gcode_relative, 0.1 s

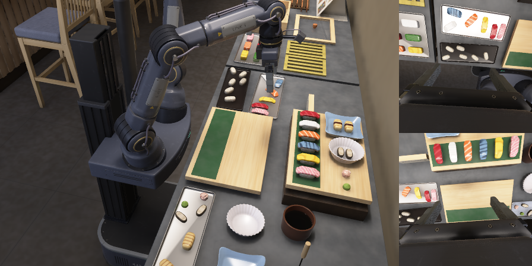R 474 -5 1144, 17 -1 -99, 0 -100 1, 110. L 354 373 1149, 0 0 -100, 0 -100 0, 110. Base. Camera 477 -1025 1753, -17 74 -65, 97 25 2

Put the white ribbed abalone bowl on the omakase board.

T1 G91 G1 X10.8 Y-0.2 Z0.6 A0.4 B-3.9 C0.0 S110.0
